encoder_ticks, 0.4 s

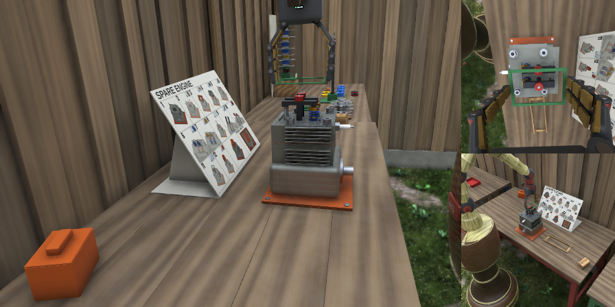R joints 23 3 33 100 -1 43 68, 486 -197 271, 0 -1 -100, 100 0 0, 108. Torso joints 271. Base. Camera 390 629 381, 31 -89 -33, -95 -30 -7
2313,2085,2426,3186,2039,2542,2816,108,271,0,0,2048

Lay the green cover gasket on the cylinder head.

2304,2095,2438,3189,2048,2520,2819,105,271,0,0,2048
